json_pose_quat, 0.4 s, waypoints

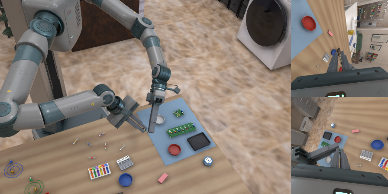R 559 -451 184, 59 12 -80, -54 -67 -50, 6. L 595 -439 165, -1 -87 -49, 19 -48 85, 13. Camera 632 -1165 1192, -7 66 -75, 98 17 6
{"right": {"position": [0.559, -0.451, 0.184], "rotation": [0.176, -0.876, 0.363, -0.265], "gripper": 0.006}, "left": {"position": [0.595, -0.439, 0.165], "rotation": [0.502, 0.860, 0.081, -0.052], "gripper": 0.013}}

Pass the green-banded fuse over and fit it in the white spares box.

{"right": {"position": [0.538, -0.473, 0.172], "rotation": [0.130, -0.873, 0.382, -0.273], "gripper": 0.007}, "left": {"position": [0.606, -0.375, 0.182], "rotation": [0.501, 0.860, 0.077, -0.052], "gripper": 0.034}}
